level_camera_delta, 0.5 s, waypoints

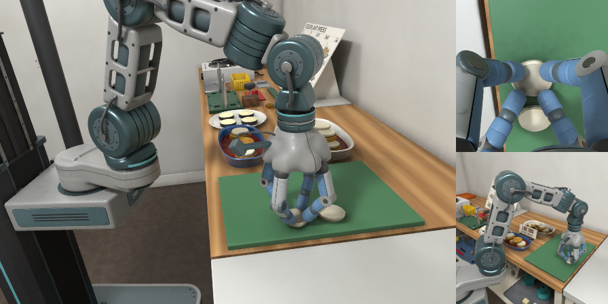R 94 351 498, 0 100 0, 62 0 78, 27, tips 0 -24 156, 24 0 156, 0 23 156, -23 0 156. Base. Camera 390, -3 42 91, 100 8 0

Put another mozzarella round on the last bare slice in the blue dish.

R491452536500500500485t500505498i492500497m500492497r508500497 B500500500
